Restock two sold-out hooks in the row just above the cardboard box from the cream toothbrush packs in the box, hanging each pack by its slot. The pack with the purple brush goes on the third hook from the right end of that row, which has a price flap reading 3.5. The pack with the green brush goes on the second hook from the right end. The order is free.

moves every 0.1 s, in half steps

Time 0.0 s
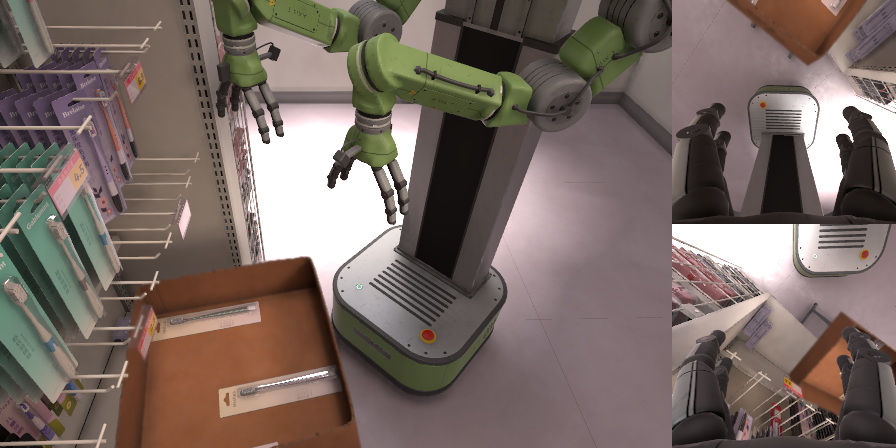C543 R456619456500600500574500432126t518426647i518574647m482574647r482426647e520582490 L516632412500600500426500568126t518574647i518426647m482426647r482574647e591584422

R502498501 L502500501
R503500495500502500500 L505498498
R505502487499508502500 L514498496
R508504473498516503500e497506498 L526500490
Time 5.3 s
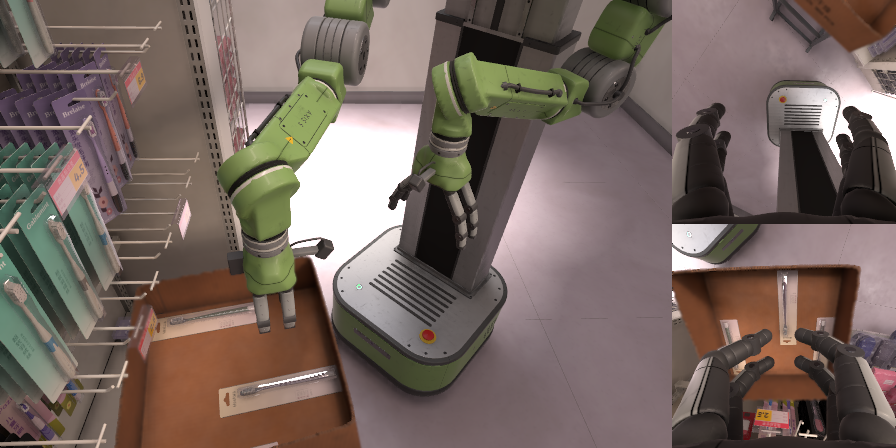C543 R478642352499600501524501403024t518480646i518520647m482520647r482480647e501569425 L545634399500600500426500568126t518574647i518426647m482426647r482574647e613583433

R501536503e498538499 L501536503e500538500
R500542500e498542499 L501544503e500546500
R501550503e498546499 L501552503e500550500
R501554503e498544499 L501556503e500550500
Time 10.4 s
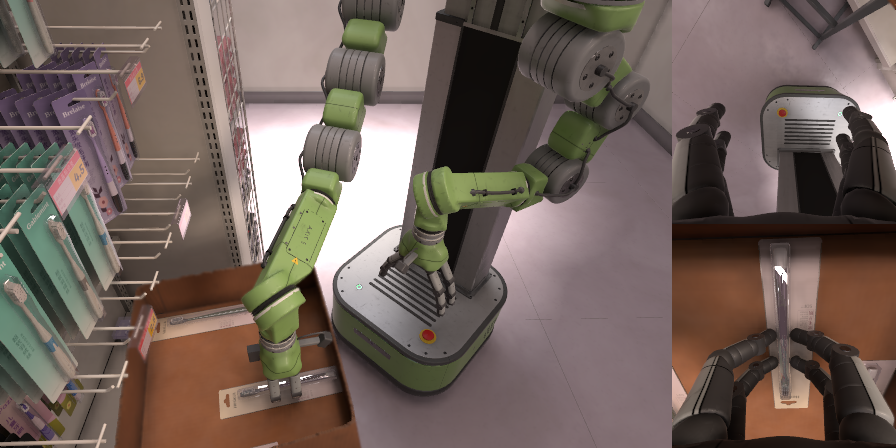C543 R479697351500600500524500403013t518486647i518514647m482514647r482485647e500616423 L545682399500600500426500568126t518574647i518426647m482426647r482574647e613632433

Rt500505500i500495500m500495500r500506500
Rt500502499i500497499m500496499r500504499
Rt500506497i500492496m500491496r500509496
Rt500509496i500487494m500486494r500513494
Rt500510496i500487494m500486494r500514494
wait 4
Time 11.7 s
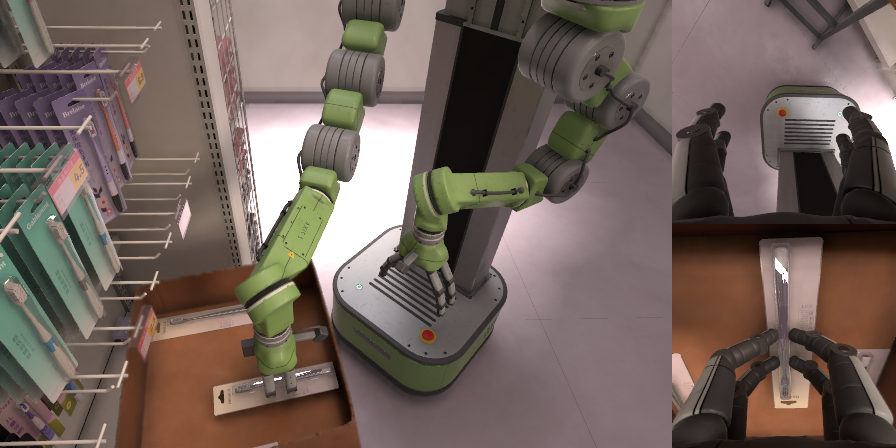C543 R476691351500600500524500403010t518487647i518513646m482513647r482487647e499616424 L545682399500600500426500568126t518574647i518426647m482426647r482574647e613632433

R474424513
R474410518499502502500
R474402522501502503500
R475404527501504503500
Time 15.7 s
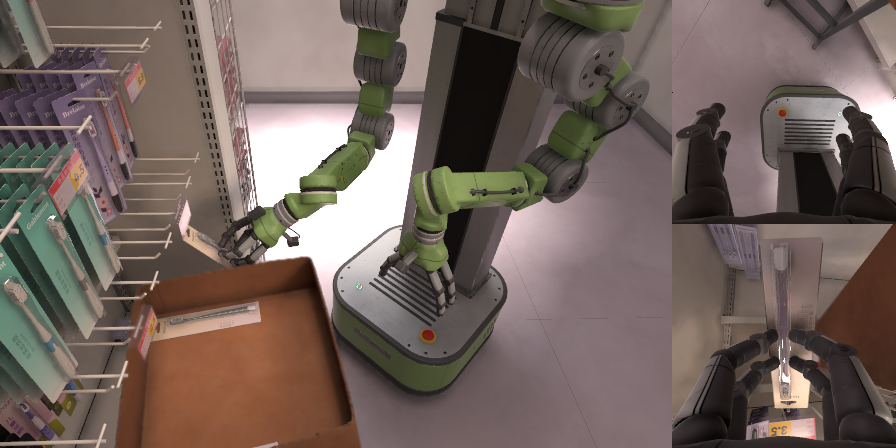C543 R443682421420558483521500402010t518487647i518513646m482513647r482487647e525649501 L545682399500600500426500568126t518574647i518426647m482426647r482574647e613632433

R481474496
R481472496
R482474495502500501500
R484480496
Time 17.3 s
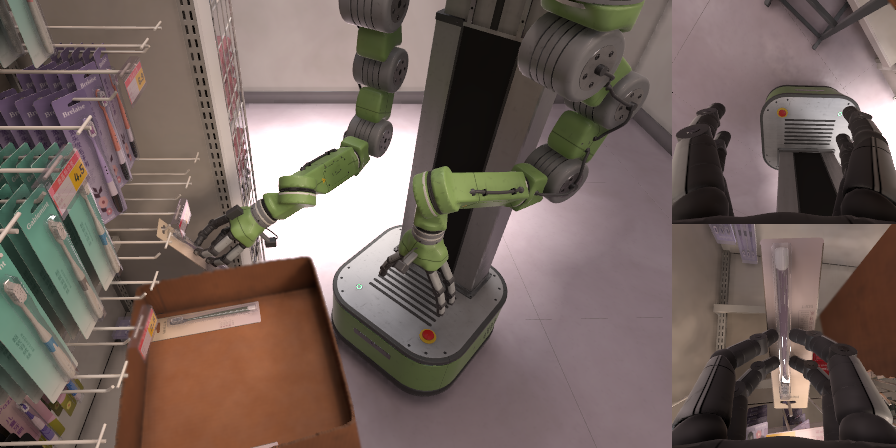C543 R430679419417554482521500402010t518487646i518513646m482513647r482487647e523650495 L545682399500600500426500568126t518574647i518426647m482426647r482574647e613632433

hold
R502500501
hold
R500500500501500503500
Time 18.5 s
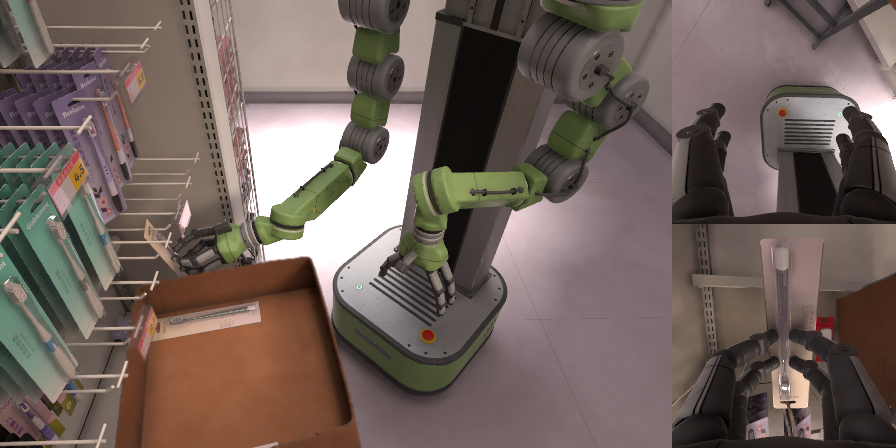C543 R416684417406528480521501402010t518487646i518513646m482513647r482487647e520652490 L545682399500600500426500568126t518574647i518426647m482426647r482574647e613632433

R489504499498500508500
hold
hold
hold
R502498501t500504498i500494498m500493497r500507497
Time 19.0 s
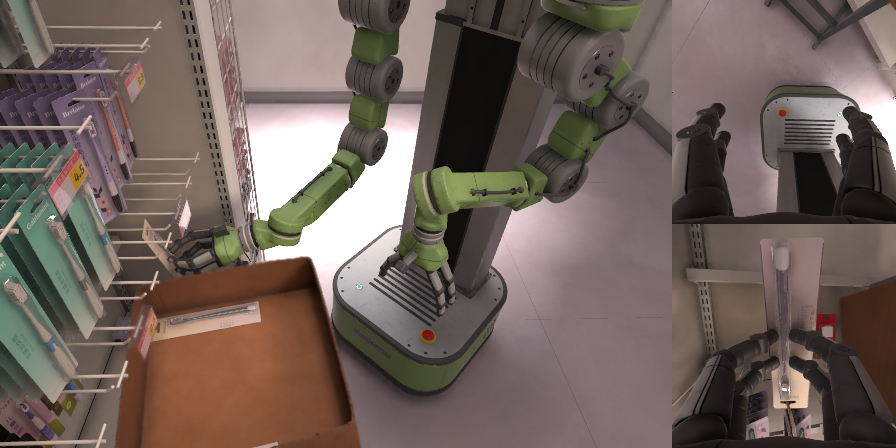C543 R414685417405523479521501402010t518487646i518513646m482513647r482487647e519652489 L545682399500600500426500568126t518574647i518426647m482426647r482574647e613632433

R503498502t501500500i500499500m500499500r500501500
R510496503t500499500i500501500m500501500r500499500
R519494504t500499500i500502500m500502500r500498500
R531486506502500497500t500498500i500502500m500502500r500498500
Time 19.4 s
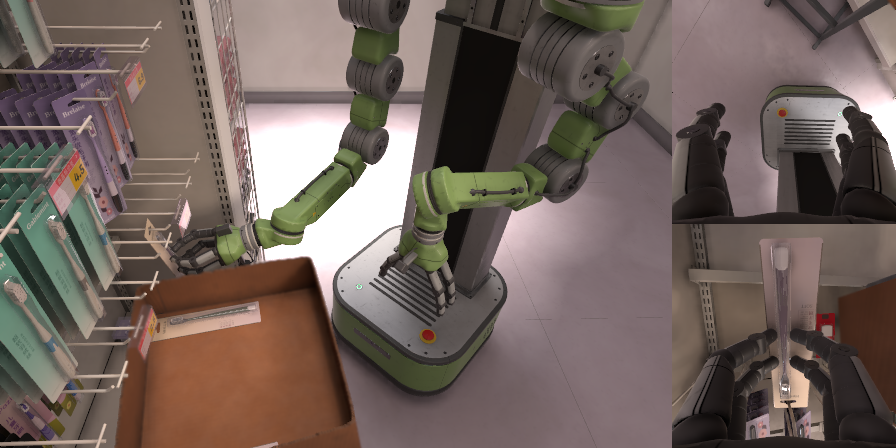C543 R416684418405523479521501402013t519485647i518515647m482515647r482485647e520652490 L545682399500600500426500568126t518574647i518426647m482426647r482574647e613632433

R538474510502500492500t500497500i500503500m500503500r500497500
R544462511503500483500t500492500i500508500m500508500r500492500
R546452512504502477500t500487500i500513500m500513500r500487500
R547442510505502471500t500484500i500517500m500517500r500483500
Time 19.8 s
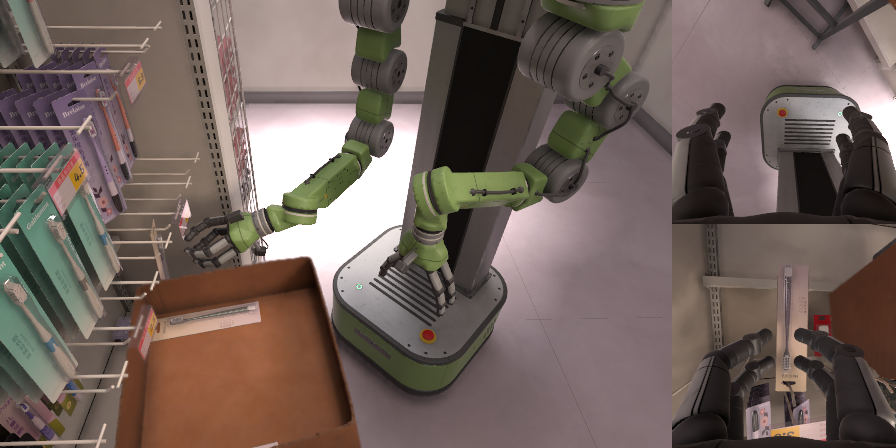C543 R426677420408534481521501402028t519477647i518522647m482522647r482478647e524650497 L545682399500600500426500568126t518574647i518426647m482426647r482574647e613632433

R545440509505500466500t500483500i500518500m500518500r500482500
R542444503506500464500t500482500i500519500m500519500r500481500
R539448496507502463500t500482499i500519499m500519499r500481499
R535456490507504463500t500482499i500519499m500519499r500481499
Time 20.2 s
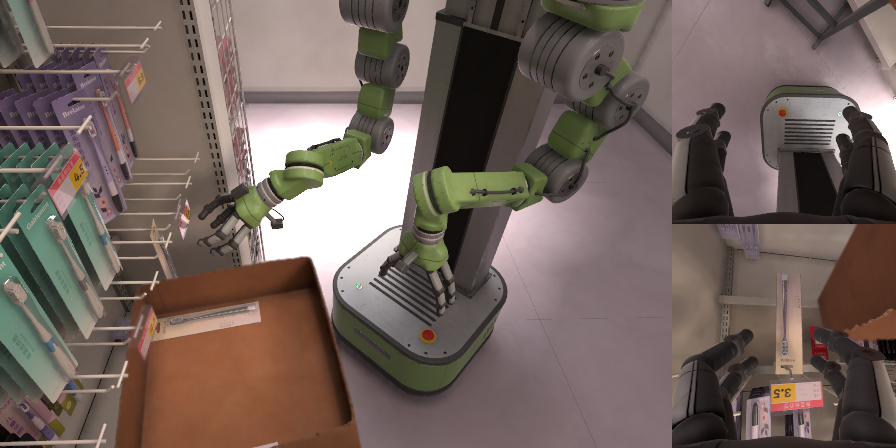C543 R435666421420558483521500402072t519455647i518544647m482544647r482456647e523648496 L545682399500600500426500568126t518574647i518426647m482426647r482574647e613632433

R535462483506506464500t500483499i500519499m500518499r500482499
R532466479506506464500t500488500i500513500m500513500
R531470478506506464500r500493500
R529472477506506464500
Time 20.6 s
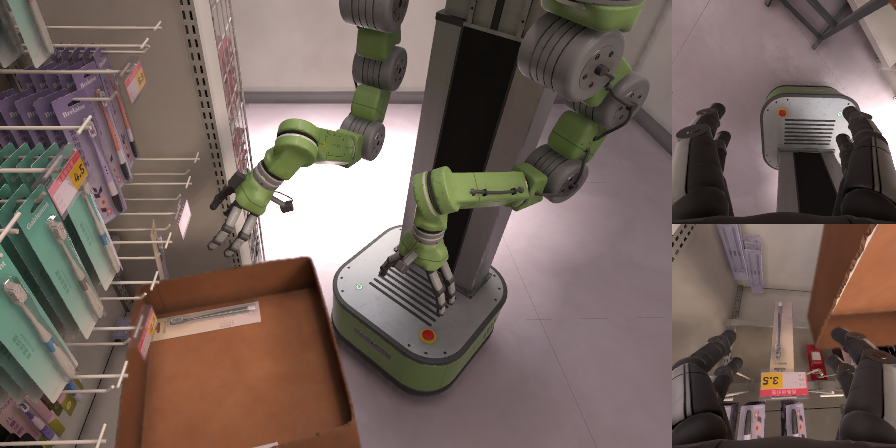C543 R443659417437577488517499401108t519438646i518562647m482561647r482439647e517645484 L545682399500600500426500568126t518574647i518426647m482426647r482574647e613632433

R527472472507506463500
R521478459506504464500
R514488446508502465500
R503498429507498467500
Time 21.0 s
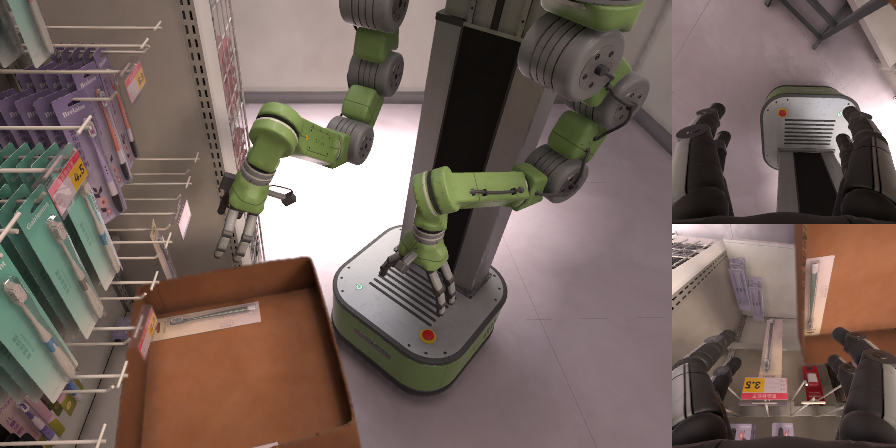C543 R449655408459591494515501401109t519438646i518562647m482562647r482438647e508638469 L545682399500600500426500568126t518574647i518426647m482426647r482574647e613632433

R496506413504496468500
R492514404504494468500
R489516402504492468500
R487520405503492470500
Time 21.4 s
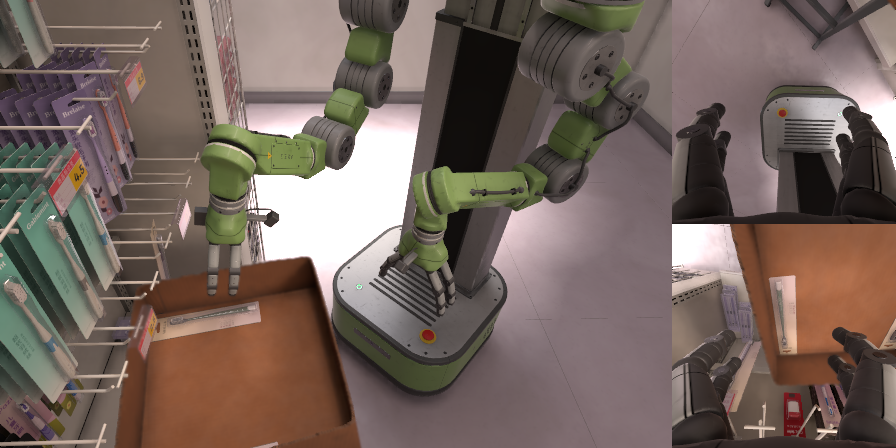C543 R448658388483598498519501402109t519438646i518562647m482562647r482438647e495627449 L545682399500600500426500568126t518574647i518426647m482426647r482574647e613632433

R486526414503492474500
R486538435502494480500
R483552456498496487500
R484564480497498494500
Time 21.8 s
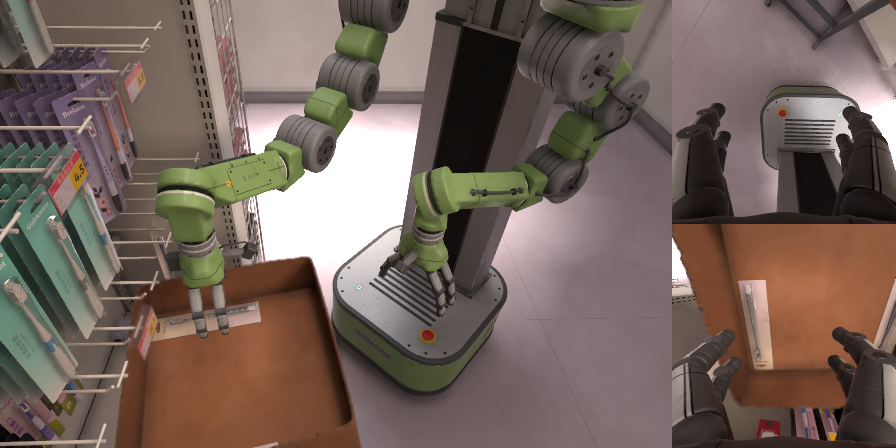C543 R445667373499600501524501403109t519438646i518562647m482562647r482438647e486619436 L545682399500600500426500568126t518574647i518426647m482426647r482574647e613632433

R485570498
R487570511
R488566516
R493556517
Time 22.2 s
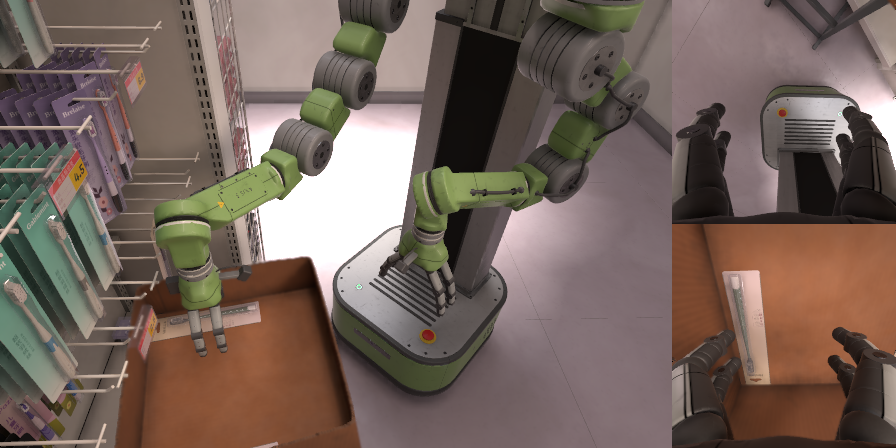C543 R443682374500600500524500403109t519438646i518562647m482562647r482438647e485623438 L545682399500600500426500568126t518574647i518426647m482426647r482574647e613632433

R497546517
R498532515
R500518509
R500508504
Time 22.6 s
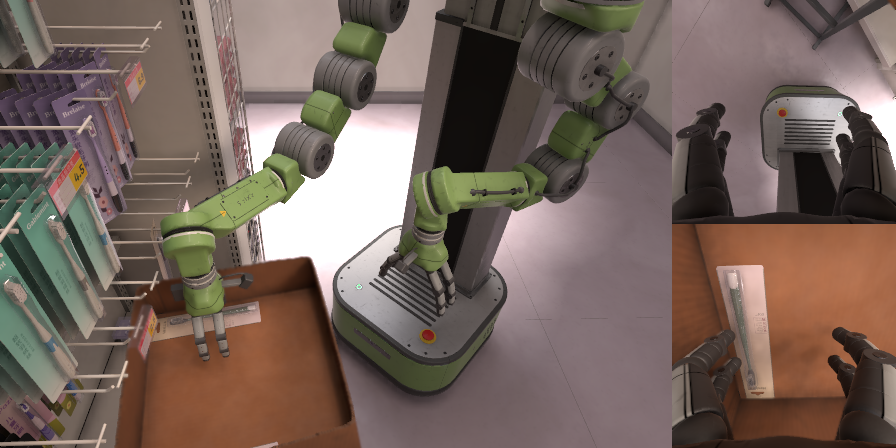C543 R442689376500600500524500403109t519438646i518562647m482562647r482438647e486626440 L545682399500600500426500568126t518574647i518426647m482426647r482574647e613632433

hold
hold
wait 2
R499502506t500498500i500502500m500502500r500498500
R497506510
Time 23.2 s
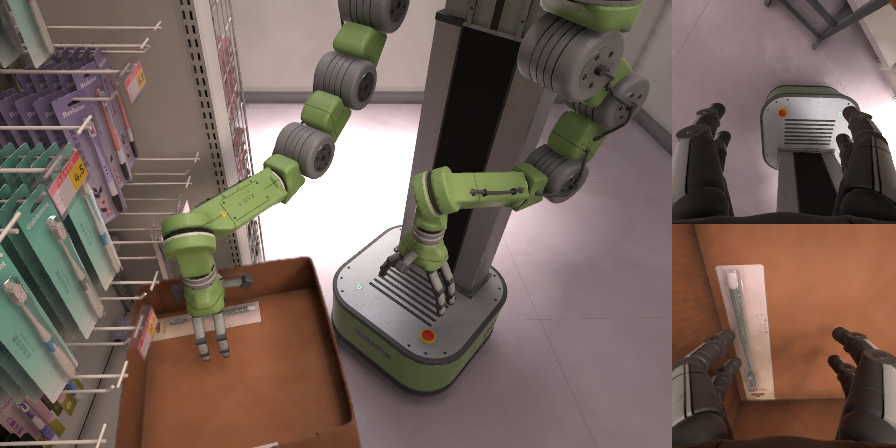C543 R442690377500600500524500403109t519437646i518563647m482563647r482438647e486626441 L545682399500600500426500568126t518574647i518426647m482426647r482574647e613632433

R497510514
R496514516502500501500
R498518512
R502518505
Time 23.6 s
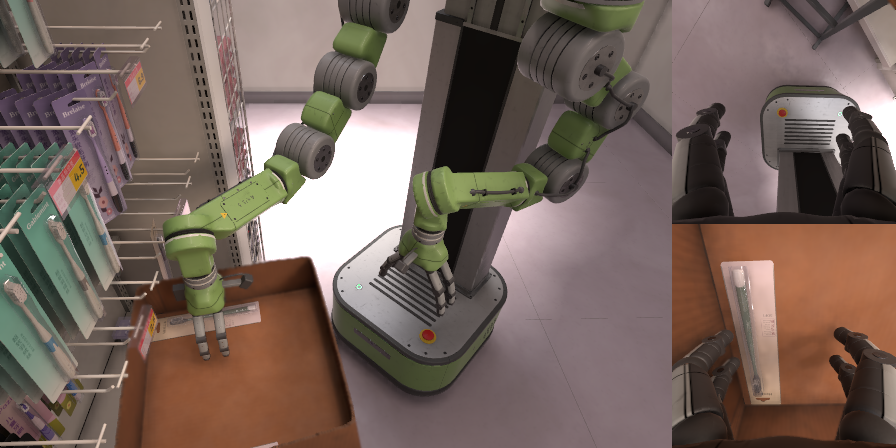C543 R441693380499600500524500403113t519436646i518564647m482564647r482436647e486628442 L545682399500600500426500568126t518574647i518426647m482426647r482574647e613632433

R502514501
R500510500
hold
R501500503
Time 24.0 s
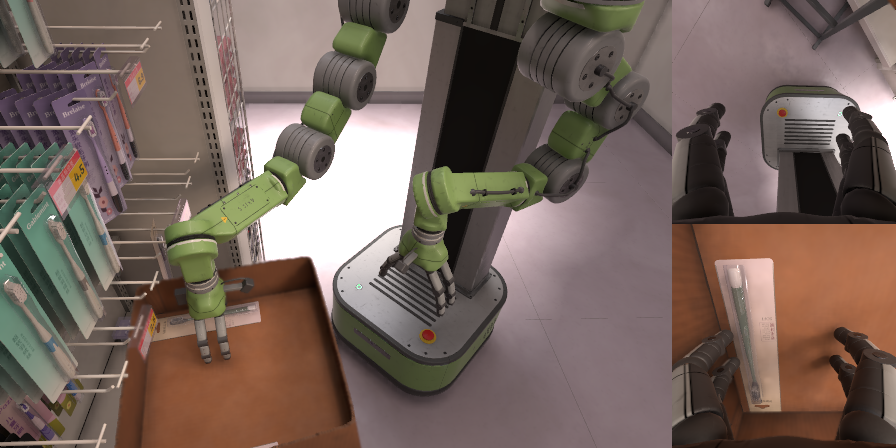C543 R441696380499600501524501403113t519436646i518564647m482564647r482436647e486628442 L545682399500600500426500568126t518574647i518426647m482426647r482574647e613632433

hold
hold
Rt500505500i500497500m500498500r500502500
Rt500510500i500492500m500492500r500508500
Rt500513500i500488500m500488500r500512500
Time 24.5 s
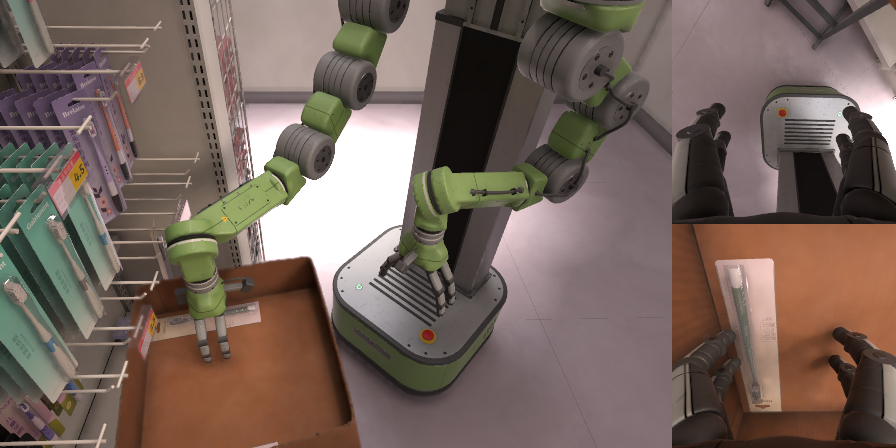C543 R441696380499600500524501403105t519440646i518561647m482562647r482439647e486628442 L545682399500600500426500568126t518574647i518426647m482426647r482574647e613632433

Ri500488500m500489500r500511500
Ri500488500m500489500r500511500
Rt500503500i500488500m500488500r500512500
Rt500504500i500488500m500488500r500512500
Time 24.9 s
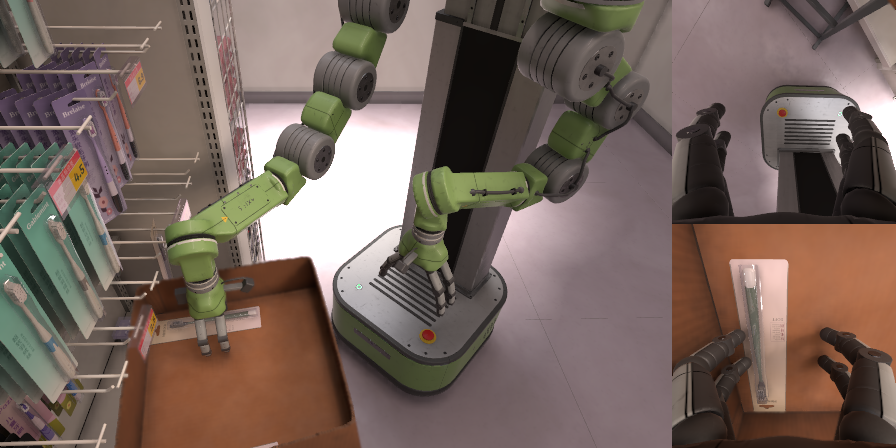C543 R441696380499600500524501403081t519450646i518546647m482547647r482453647e486628442 L545682399500600500426500568126t518574647i518426647m482426647r482574647e613632433

Rt500506500i500488500m500488500r500512500
Rt500508500i500488500m500488500r500512500
Rt500509500i500488500m500488500r500512500
Rt500509500i500488500m500488500r500512500
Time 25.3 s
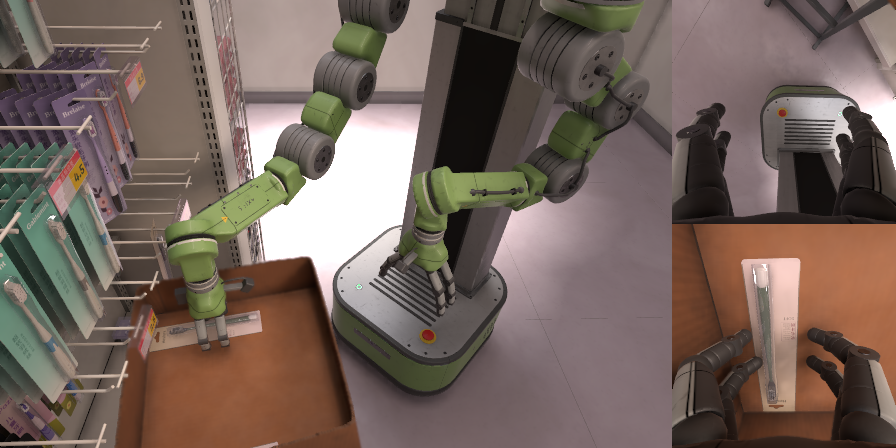C543 R441696380499600500524501403058t519458646i518532647m482533647r482467647e486628442 L545682399500600500426500568126t518574647i518426647m482426647r482574647e613632433

Rt500512500i500489500m500488500r500512500
Rt500512500i500495500m500494500r500506500
Rt500512500i500495500m500495500r500506500
Rt500502500i500498499m500497499r500503499
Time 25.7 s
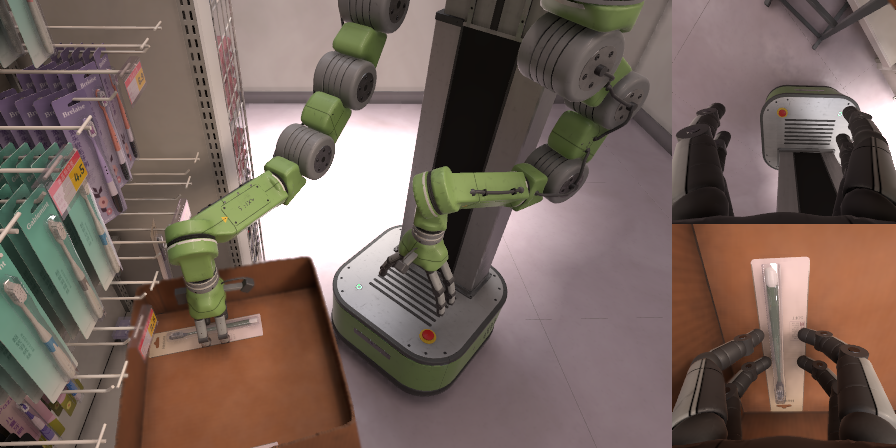C543 R441696380499600500524501403037t519471646i518523647m482524647r482476647e486628442 L545682399500600500426500568126t518574647i518426647m482426647r482574647e613632433

Rt500503499i500491498m500491498r500509498
Rt500502500i500499500m500499500r500501500
Rt500504501
Rt500504501
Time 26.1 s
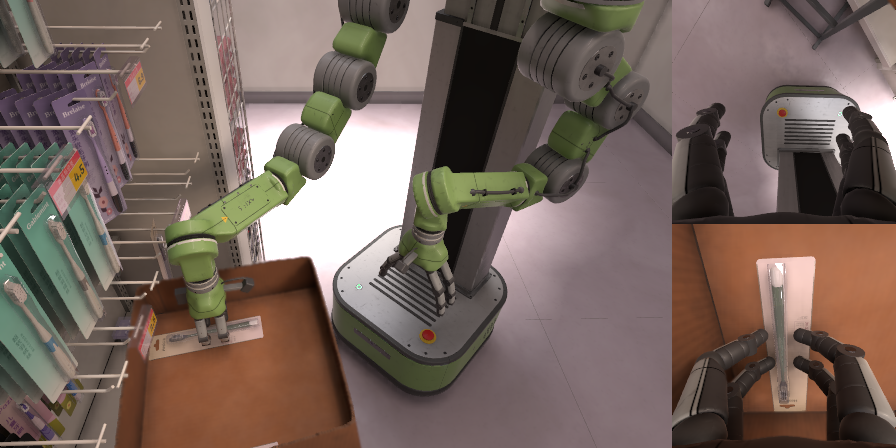C543 R441696380499600500524501403028t519476646i518519646m482520646r482480646e486628442 L545682399500600500426500568126t518574647i518426647m482426647r482574647e613632433

Rt500501500i500499500m500499500r500501500
Rt500502500i500501500m500501500r500499500
hold
Rm500501500r500499500
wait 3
R501500503
R501504503499498497500
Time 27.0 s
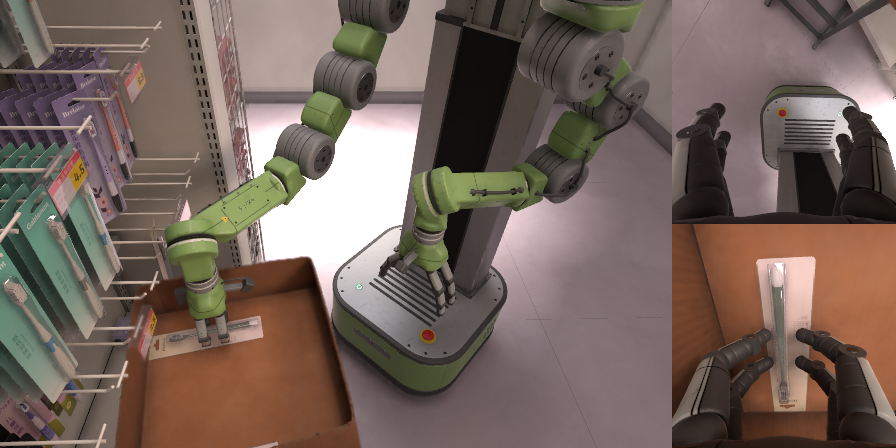C543 R441696380499600500524501403026t519479647i518521646m482521647r482479647e486628442 L545682399500600500426500568126t518574647i518426647m482426647r482574647e613632433

R499506502
R499506502500500500500
R502498501500500500500
R502498501500500500500
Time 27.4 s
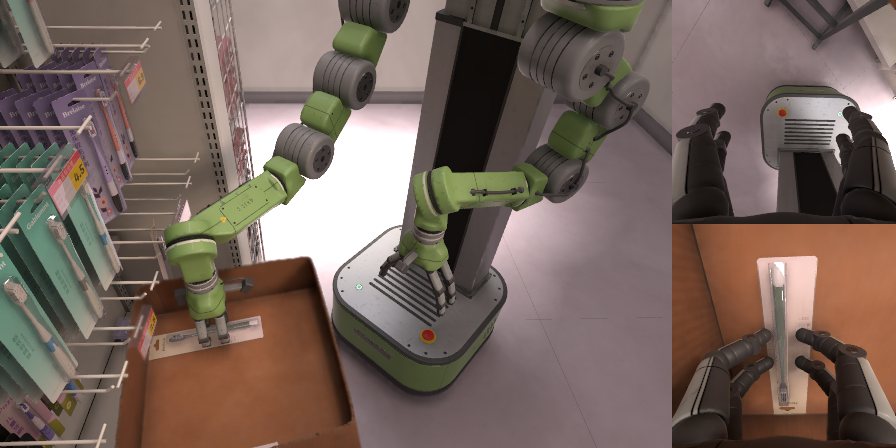C543 R441697380500600500525500403026t519479647i518521646m482521646r482479646e486628442 L545682399500600500426500568126t518574647i518426647m482426647r482574647e613632433

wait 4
Rt500503499i500498500m500498500r500502500
Rt500506499i500496500m500496500r500505500
R501498503t500505500i500496500m500495500
Rt500504500i500496500m500495500r500505500
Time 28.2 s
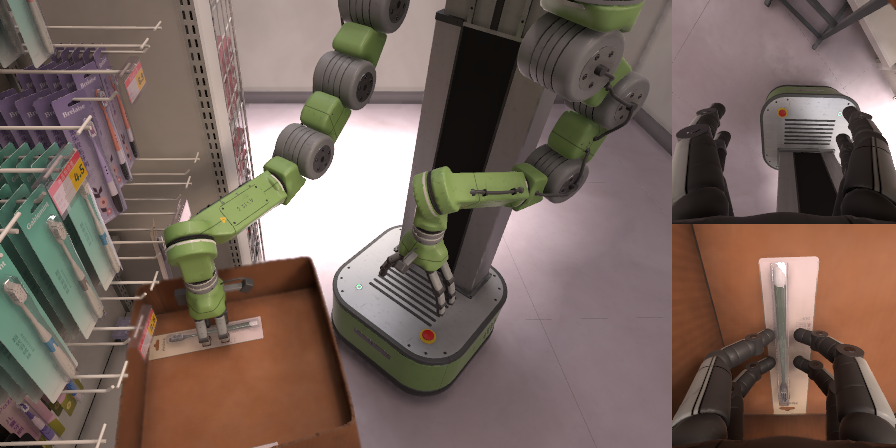C543 R441697380500600500524500403019t519484646i518518646m482518646r482483647e486628442 L545682399500600500426500568126t518574647i518426647m482426647r482574647e613632433

Rt500504500i500496500m500495500r500505500
Rt500505500i500496500m500495500r500505500
Ri500496500m500495500r500505500
Rt500501500i500499500m500499500r500501500
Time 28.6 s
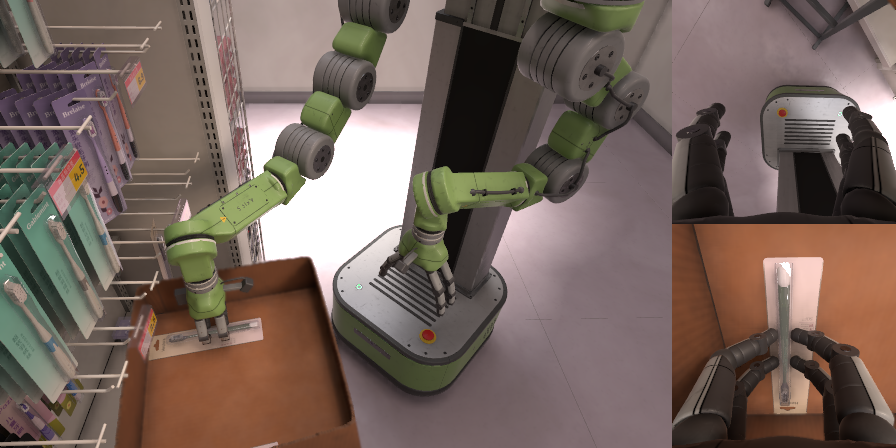C543 R441697380500600500524500403012t519487647i518515647m482514647r482486647e486628442 L545682399500600500426500568126t518574647i518426647m482426647r482574647e613632433

Rt500503498i500494498m500494497r500506497
Rt500507497i500489496m500489495r500511495
Rt500509496i500487494m500486494r500514494
hold
Ri500488495
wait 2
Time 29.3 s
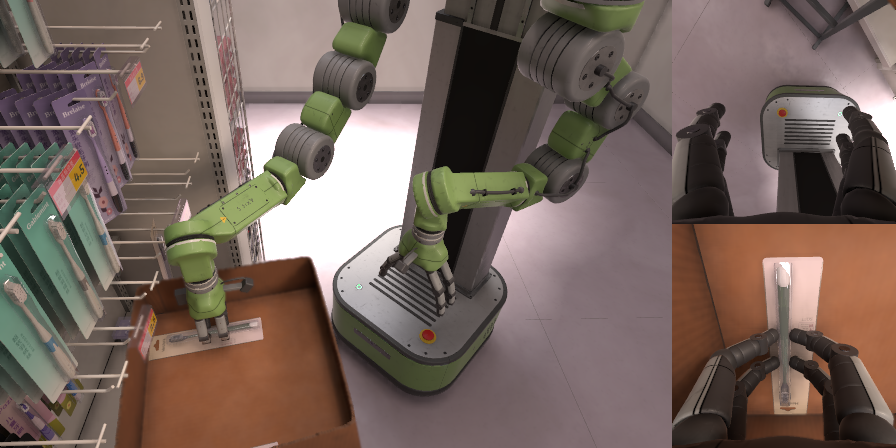C543 R441697380500600500524500403010t519488646i518513646m482513646r482487646e486628442 L545682399500600500426500568126t518574647i518426647m482426647r482574647e613632433

R504490500
R511480501
R522466506499502502500
R532450509499506502500
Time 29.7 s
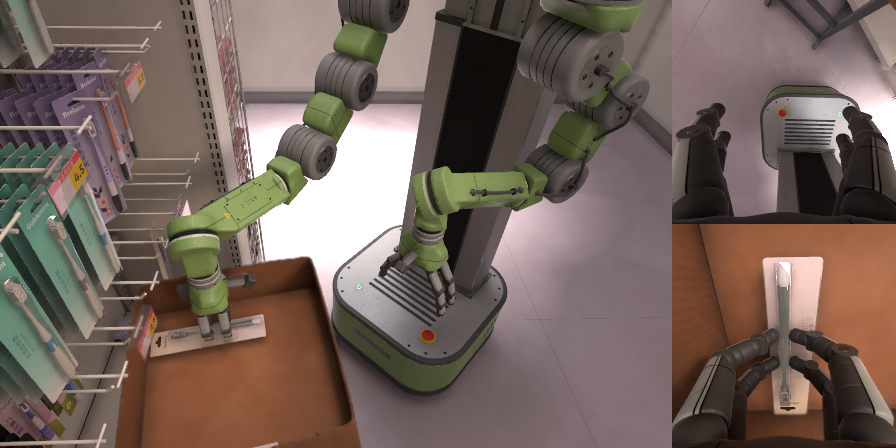C543 R443693380500600500524500403010t519488646i518513646m482513646r482487646e488629444 L545682399500600500426500568126t518574647i518426647m482426647r482574647e613632433

R541432509502508501500
R550420510502510501500
R554414510501512503500
R555414512501514503500
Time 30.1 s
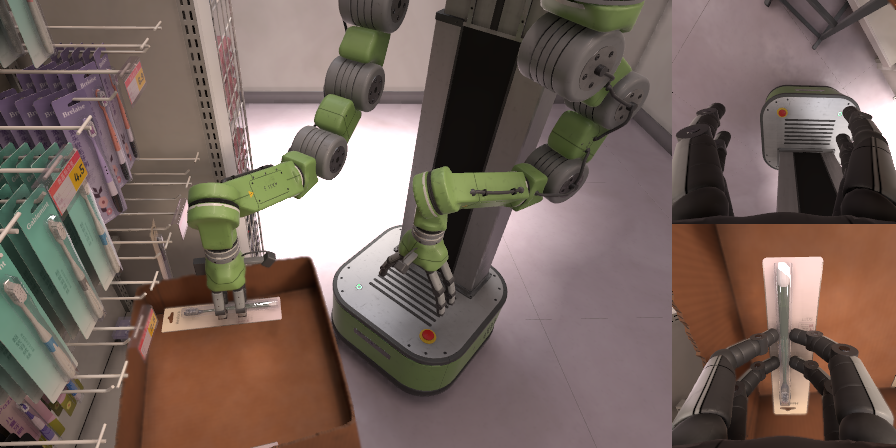C543 R453676382498600500517500401010t519488646i518513646m482513646r482487646e494631447 L545682399500600500426500568126t518574647i518426647m482426647r482574647e613632433

R551418519500512500500
R543426529500510500500
R532446553501506503500
R522464574503502504500
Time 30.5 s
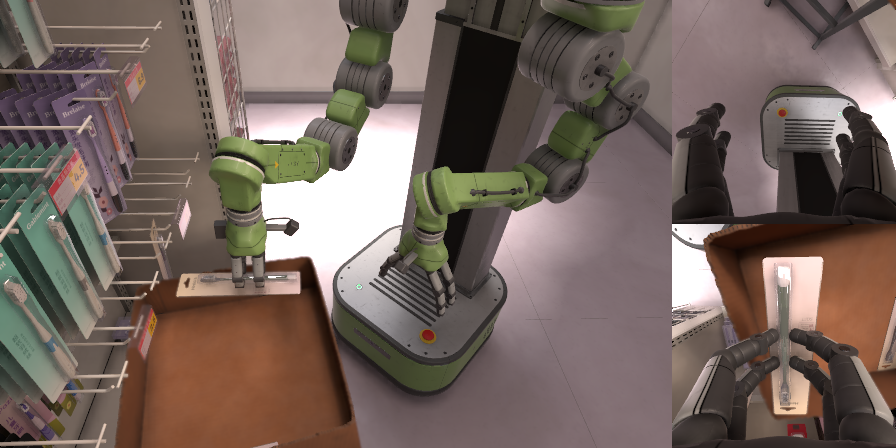C543 R463661389496600499509499400010t519488646i518513646m482513646r482487646e499628452 L545682399500600500426500568126t518574647i518426647m482426647r482574647e613632433

R513478592503500504500
R506488604503496504500
R504498608502496505500
R504504608501496507500
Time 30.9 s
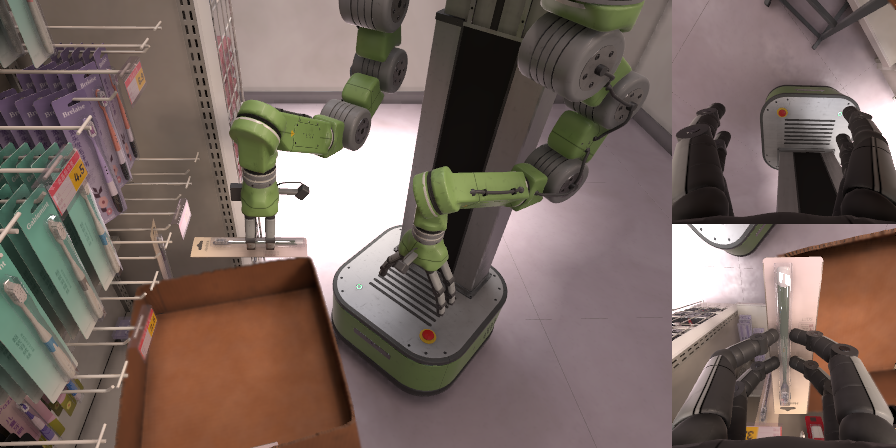C543 R465658410492600498511499401010t519488646i518513646m482513646r482487646e507628470 L545682399500600500426500568126t518574647i518426647m482426647r482574647e613632433

R503516605500496512500
R504528603502496517500
R503538600502496522500
R501544597500498525500
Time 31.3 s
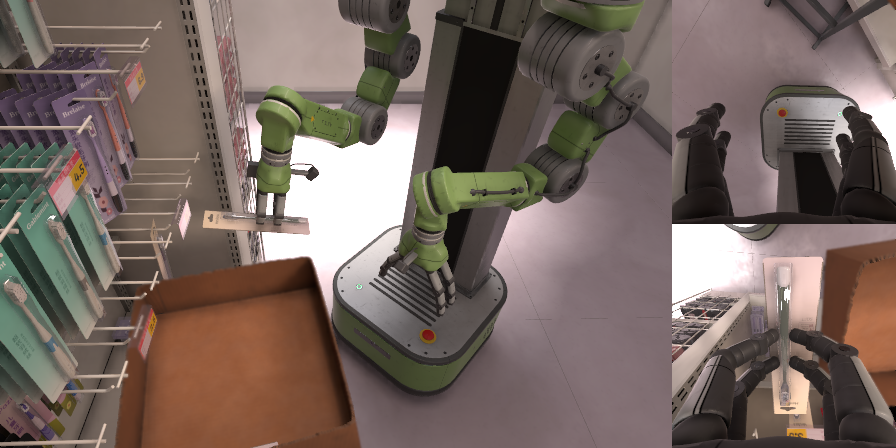C543 R465663432480598497515500401010t519488646i518513646m482513646r482487646e519636489 L545682399500600500426500568126t518574647i518426647m482426647r482574647e613632433

R495546578499498527500
R488546558498498529500
R481546533498500533500
R475546511497500535500
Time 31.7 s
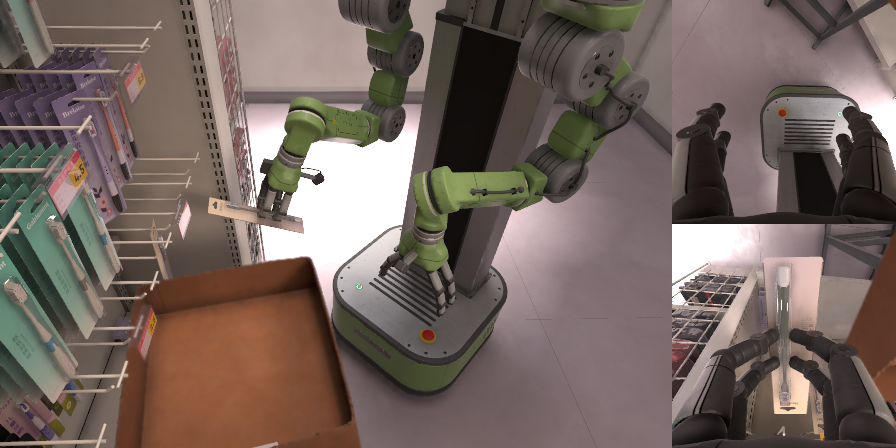C543 R462673445459591494515501401010t519488646i518513646m482513646r482487646e532644505 L545682399500600500426500568126t518574647i518426647m482426647r482574647e613632433

R469542501496500537500
R464542498495500538500
R463540497495500538500
R461536496493500537500
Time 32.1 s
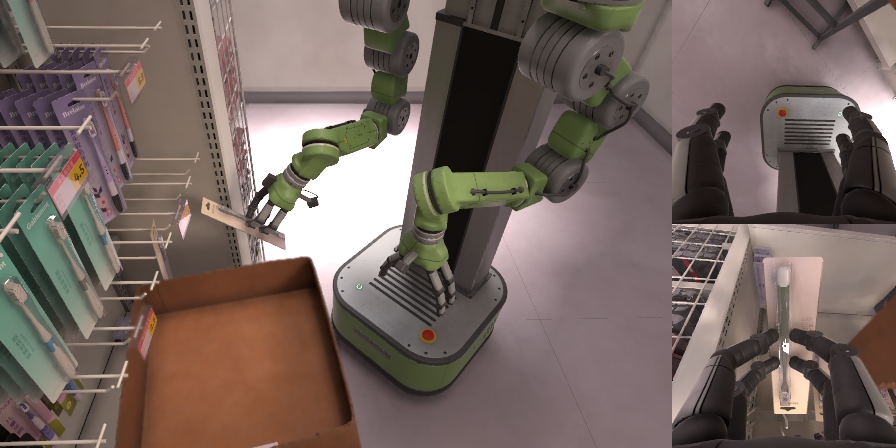C543 R454682445436576491515501401010t519488646i518513646m482513646r482487646e536644514 L545682399500600500426500568126t518574647i518426647m482426647r482574647e613632433

R462528495495500534500
R463520496497500530500
R471512498496498523500
R480506498498498515500
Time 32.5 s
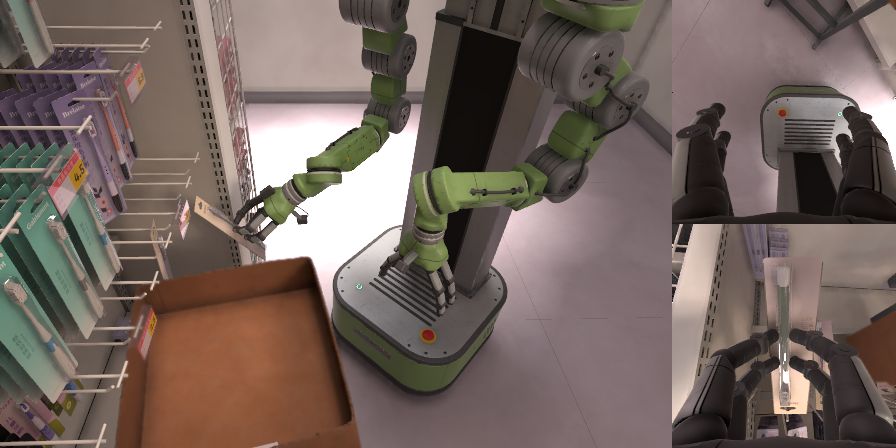C543 R446686444421560489515501401010t519488646i518513646m482513646r482487646e537645516 L545682399500600500426500568126t518574647i518426647m482426647r482574647e613632433

R491502500500500509500
hold
hold
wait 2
R500500500
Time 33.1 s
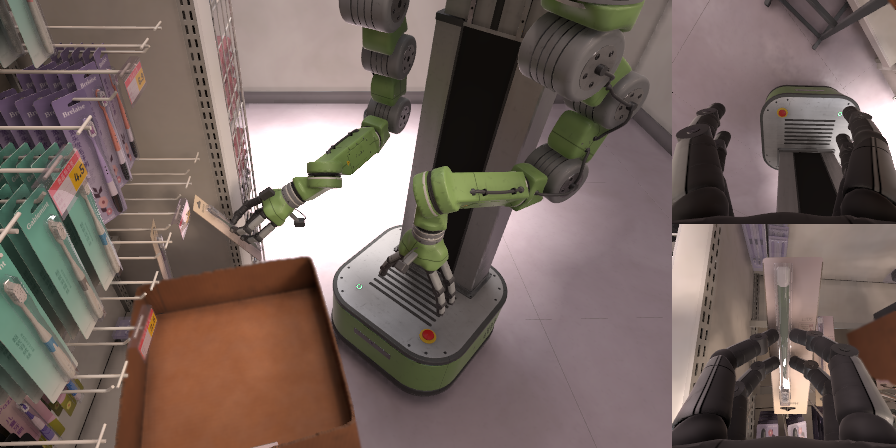C543 R444686444419557488515501401010t519488646i518513646m482513646r482487646e537645516 L545682399500600500426500568126t518574647i518426647m482426647r482574647e613632433

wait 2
R496492500
R489484499
R485478498
R483474497
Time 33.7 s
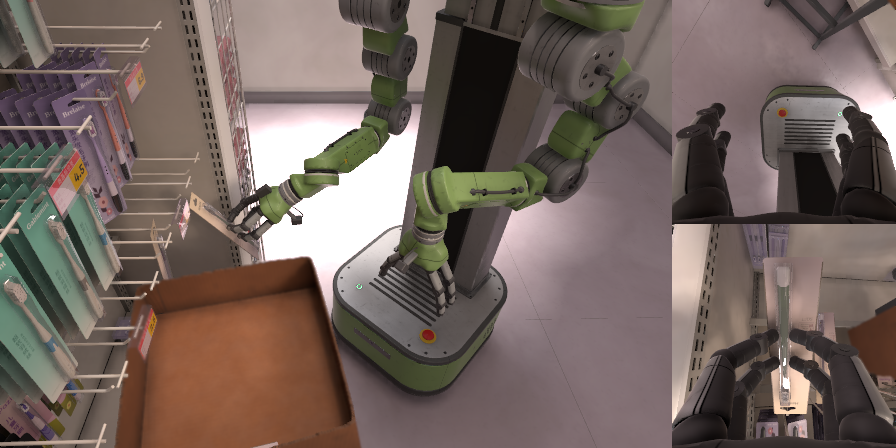C543 R442683444419557488515501401010t519488646i518513646m482513646r482487646e537645514 L545682399500600500426500568126t518574647i518426647m482426647r482574647e613632433

R481470496501500498500
R481472496
R483480497
R487490499
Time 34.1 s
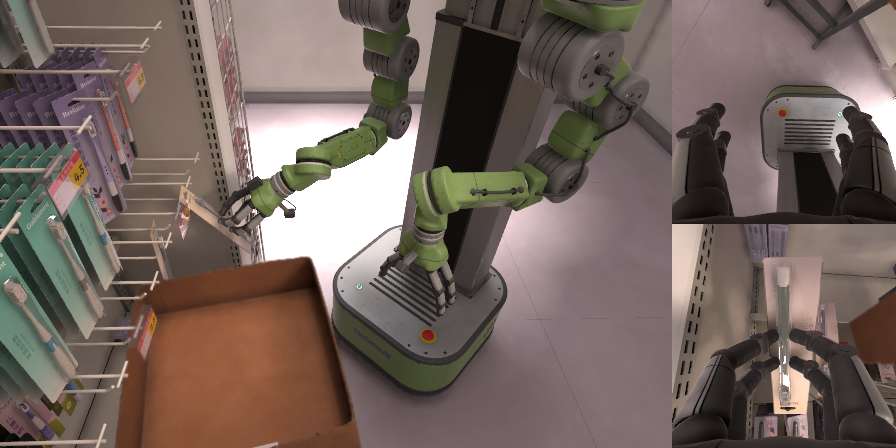C543 R438678443420558489515502401010t519488646i518513646m482513646r482487646e536646511 L545682399500600500426500568126t518574647i518426647m482426647r482574647e613632433

R489498499
R491504500
R491506500
R491508500
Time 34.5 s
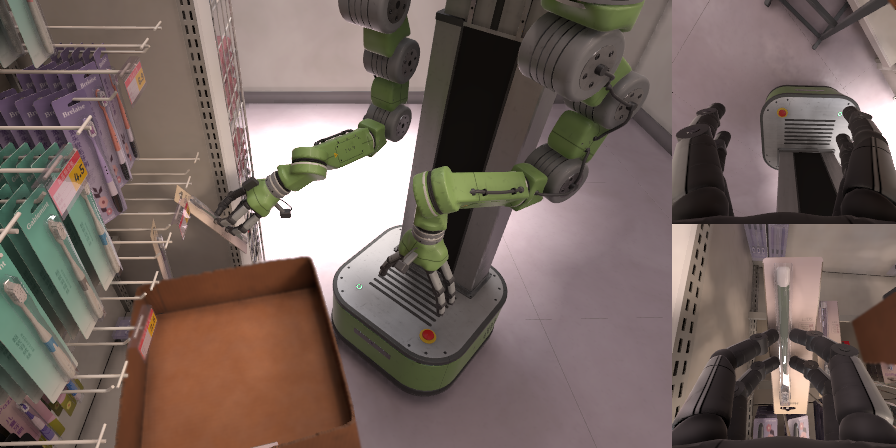C543 R436678443419558489515502401010t519488646i518513646m482513646r482487646e536646509 L545682399500600500426500568126t518574647i518426647m482426647r482574647e613632433

R489508499499500502500
R487510499498500503500
R487512499
R487512499500500504500
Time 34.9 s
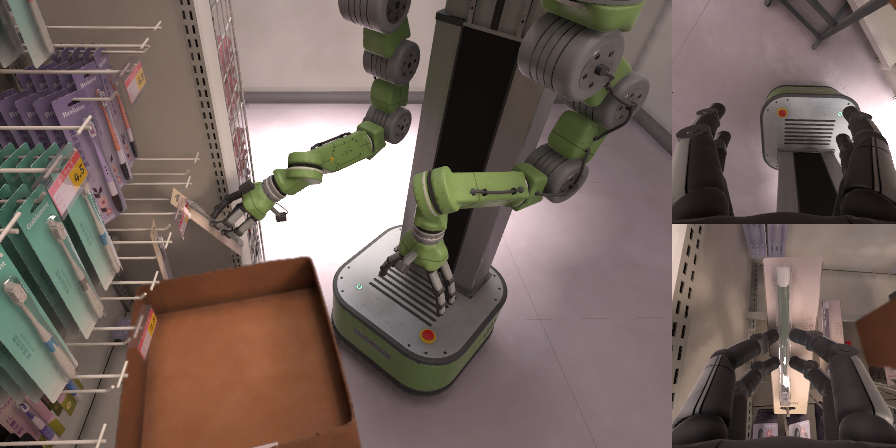C543 R433681443419557488515501401010t519488646i518513646m482513646r482487646e536647507 L545682399500600500426500568126t518574647i518426647m482426647r482574647e613632433

R485510498499500506500
R487508499500500504500
R493504501
R500502500499500502500
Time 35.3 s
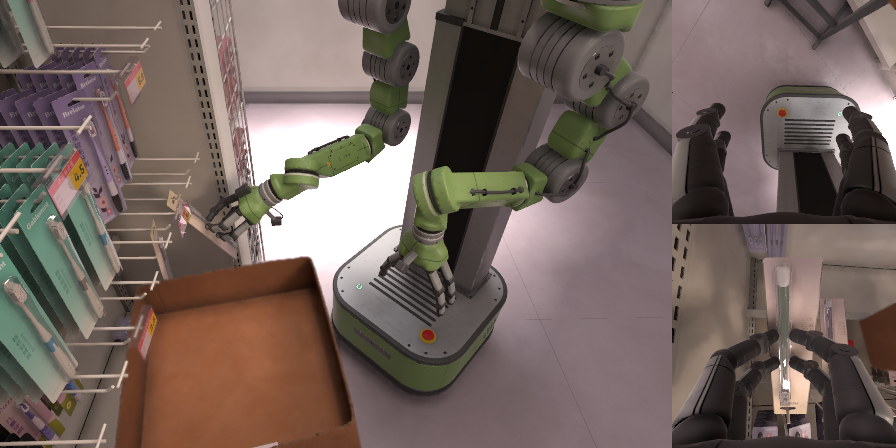C543 R430682442417554488515501401010t519488646i518513646m482513646r482487646e535648506 L545682399500600500426500568126t518574647i518426647m482426647r482574647e613632433

R502500501
hold
R498500499
R491504500499500506500
